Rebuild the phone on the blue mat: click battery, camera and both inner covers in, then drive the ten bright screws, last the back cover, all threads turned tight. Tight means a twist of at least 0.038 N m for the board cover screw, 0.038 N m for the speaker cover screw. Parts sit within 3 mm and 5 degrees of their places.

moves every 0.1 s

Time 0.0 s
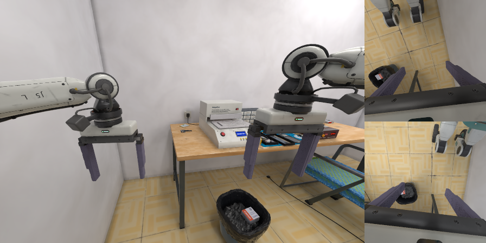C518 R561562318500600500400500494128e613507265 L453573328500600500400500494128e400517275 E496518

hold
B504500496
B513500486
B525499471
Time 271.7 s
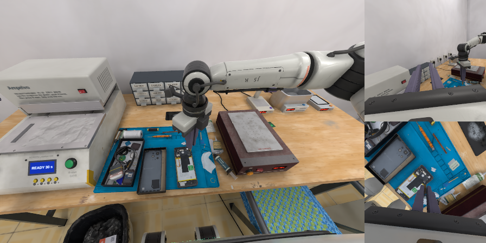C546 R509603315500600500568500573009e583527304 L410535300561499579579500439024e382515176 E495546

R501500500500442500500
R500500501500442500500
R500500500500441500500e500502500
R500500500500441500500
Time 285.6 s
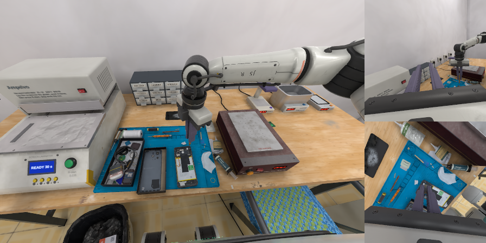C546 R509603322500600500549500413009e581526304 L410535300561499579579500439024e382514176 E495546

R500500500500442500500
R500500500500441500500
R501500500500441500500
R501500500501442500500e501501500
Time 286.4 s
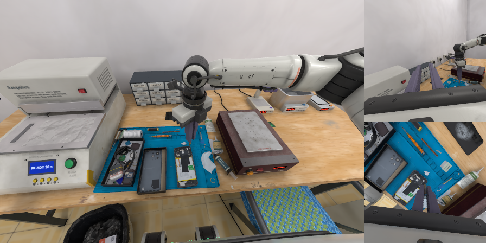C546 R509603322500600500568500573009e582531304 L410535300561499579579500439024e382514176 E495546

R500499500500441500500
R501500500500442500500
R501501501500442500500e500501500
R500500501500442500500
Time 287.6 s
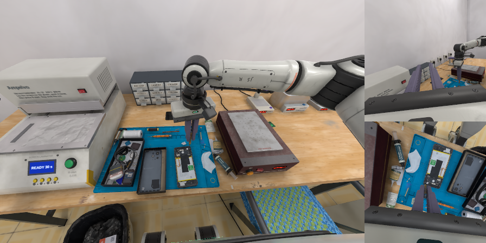C546 R509603322500600500406500467009e582534305 L410535300561499579579500439024e382514176 E495546

R501503499500493500500
R501502499500523500500
R501502499500547500500
R501502500500557500500
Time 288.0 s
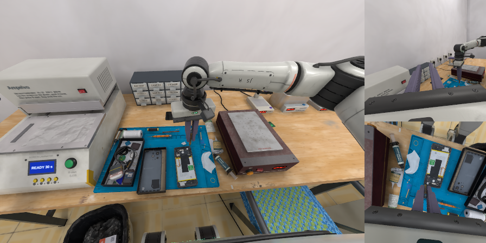C546 R509603322500600500400500492009e582534305 L410535300561499579579500439024e382514176 E495546

R501502500500559500500
R501502500500560500500
R501502500500560500500e499496500
R501502500500560500500
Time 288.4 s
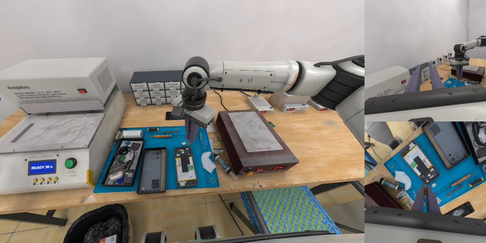C546 R509604322500600500431500572009e582534305 L410535300561499579579500439024e382515176 E495546

R501502500500560500500
R500502500500559500500
R500502500500559500500e501495499
R500502500500560500500
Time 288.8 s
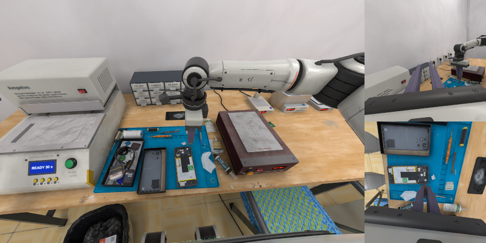C546 R509603322500600500513500599009e582532305 L410535300561499579579500439024e382515176 E495546

R500502499500560500500
R500502499500559500500
R500502499500559500500
R500501500500559500500
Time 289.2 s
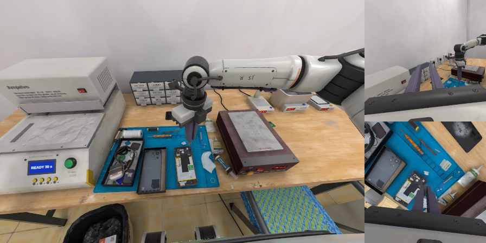C546 R509603322500600500585500552009e582530305 L410535300561499579579500439024e382514176 E495546

R500501500499559500500
R500502500500560500500e501494499
R500502499500559500500
R500501499500559500500
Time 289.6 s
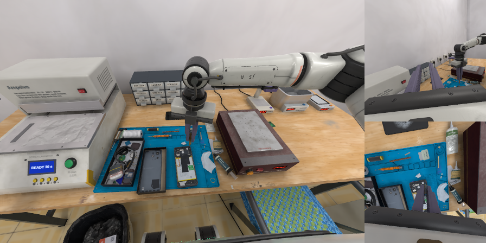C546 R509603322500600500597500477009e582528304 L410535300561499579579500439024e382514176 E495546

R500501500499559500500
R500501500499559500500
R500501500500554500500e499492499
R500501500500533500500
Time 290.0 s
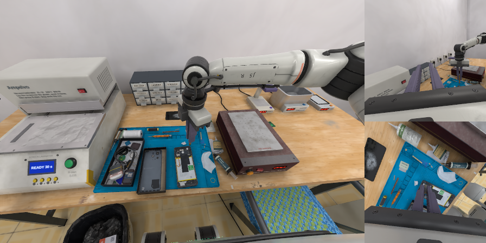C546 R509603322500600500535500406009e582526304 L410535300561499579579500439024e382514176 E495546

R500501500500512500500
hold
hold
R499500501
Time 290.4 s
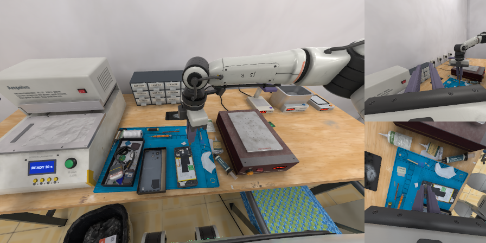C546 R509603322500600500524500403009e581526304 L410535300561499579579500439024e382514176 E495546

R499498501500495500500
R499498501500475500500
R500499500500453500500
R500500500500443500500
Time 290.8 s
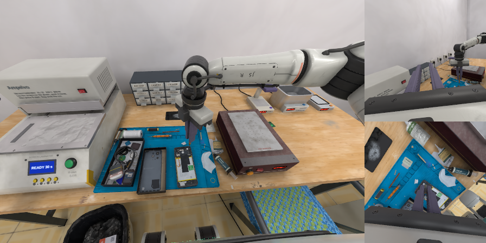C546 R509603322500600500567500426009e581527304 L410535300561499579579500439024e382514176 E495546

R500500500500442500500
R501500500500442500500
R501500500500442500500
R501500500500441500500
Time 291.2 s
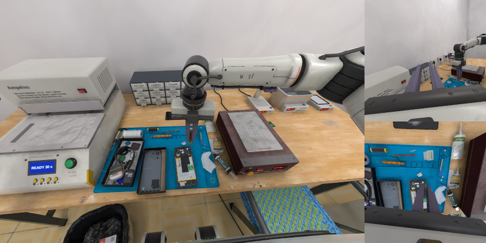C546 R509603322500600500600500493009e582530304 L410535300561499579579500439024e382514176 E495546

R500500500500441500500
R500500500500442500500e501502500
R500500500500442500500
R500500500500442500500
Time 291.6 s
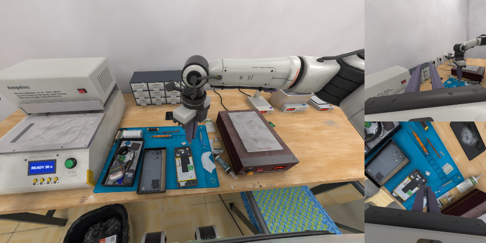C546 R509603322500600500568500574009e582531305 L410535300561499579579500439024e382514176 E495546

R500500500500441500500
R500500501500441501500
R500500501500442500500e500501500
R501500500500442500500
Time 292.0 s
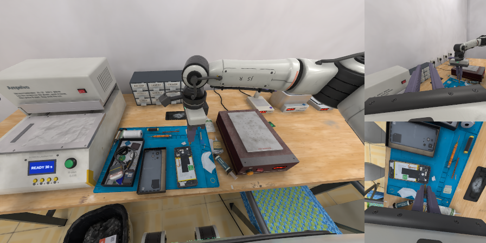C546 R509603322500600500474500597009e582533305 L410535300561499579579500439024e382514176 E495546

R500500500500442500500
R500500500500442500500
R500500500500441500500
R499500500500441500500
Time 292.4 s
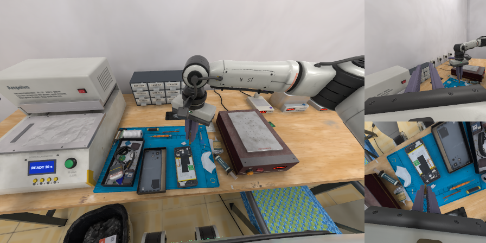C546 R509603322500600500414500551009e582534305 L410535300561499579579500439024e382514176 E495546

R499500500500442500500e499498500
R500500500500442499500
R500500500501446500500
R500502500500466500500
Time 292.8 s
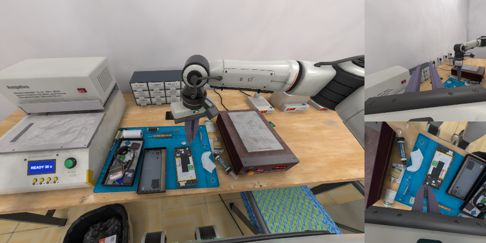C546 R509603322500600500405500467009e582534305 L410534300561499579579500439024e382514176 E495546

R501503500500492500500
R500502499500523500500
R500502499500547500500
R501502500500557500500
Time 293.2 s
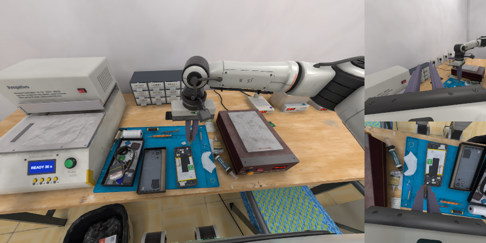C546 R509603322500600501400500492009e582535305 L410534300561499579579500439024e382514176 E495546

R501502500499559500500
R501502500499559500500
R500502500500560500500e499495500
R500502500500560500500
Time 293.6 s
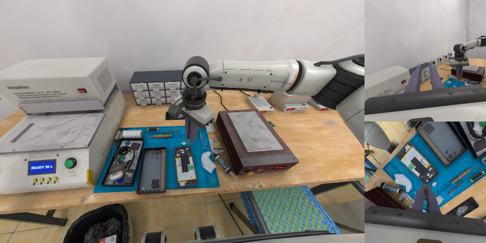C546 R509603322500600500431500572009e582534305 L410535300561499579579500439024e382514176 E495546

R501502500500559500500
R501502499500559500500
R500502499500559500500
R500502499500559500500
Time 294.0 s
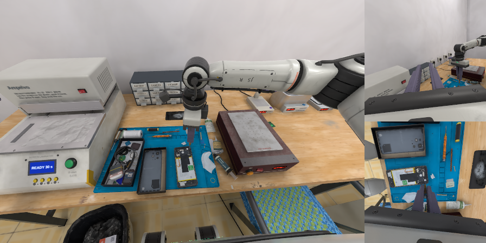C546 R509604322500600500524500597009e582533305 L410535300561499579579500439024e382515176 E495546

R500502499499559500500e501495499
R500502499499560500500
R500501499500560500500
R500501499500559500500
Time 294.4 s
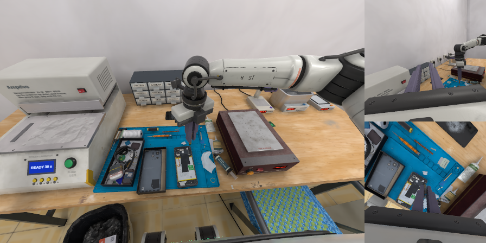C546 R509603322500600500586500552009e582530304 L410534300561499579579500439024e382514176 E495546

R500501500500559500500
R500501500499559500500
R500501500499559500500
R500501500500558500500
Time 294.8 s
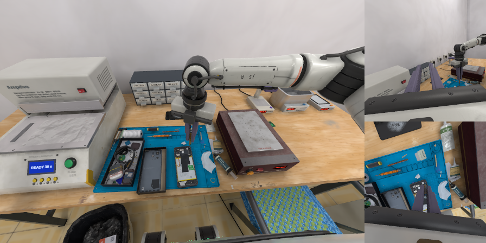C546 R509603322500600500590500456009e582529304 L410534300561499579579500439024e382514176 E495546

R499501500500558500500e497493500
R499501500500559500500
R500501500500555500500
R500501500500534500500
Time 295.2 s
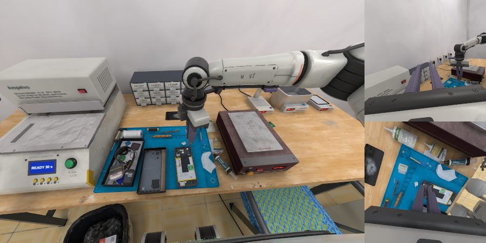C546 R509604322500600501529501404009e582527304 L410535300561499579579500439024e382515176 E495546

hold
hold
hold
R500500500
R500498501500496500500
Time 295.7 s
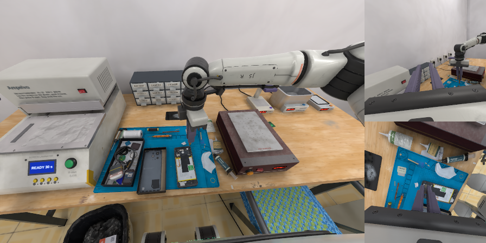C546 R509603322500600500526500403009e581527304 L410535300561499579579500439024e382514176 E495546

R499498501500476500500
R499499500500453500500
R500500499500443500500
R501500500500442500500
